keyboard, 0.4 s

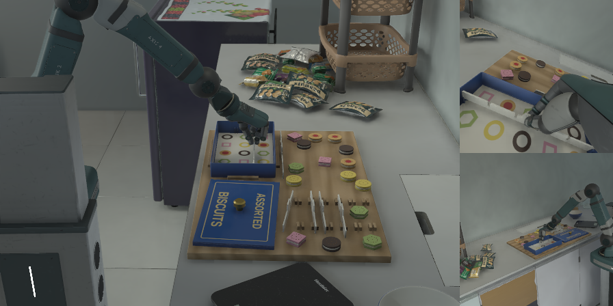R 58 724 1550, 5 93 36, 99 1 -17, 0, tips 15 39 125, 17 52 126, 6 45 64. Base. Camera 783, 0 44 90, 100 1 0

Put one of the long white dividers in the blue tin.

> f2
